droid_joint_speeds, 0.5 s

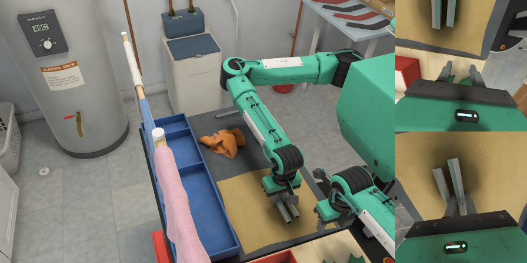R joints 93 14 -97 109 91 -83 5, 455 42 14, 0 -1 -100, 100 0 0, 21. L joints 95 54 -88 138 96 -91 -7, 380 197 73, 0 -1 -100, -100 1 0, 45. Torso joints 489. Base. Camera 831 517 923, -17 -68 -71, -95 29 -5

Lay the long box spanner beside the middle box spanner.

[0.00, 0.00, 0.00, 0.00, 0.00, 0.00, 0.00, 0.67, 0.00, 0.00, 0.00, 0.00, 0.00, 0.00, 0.00, 0.59, 0.000, 0.000, 0.000, 0.000]
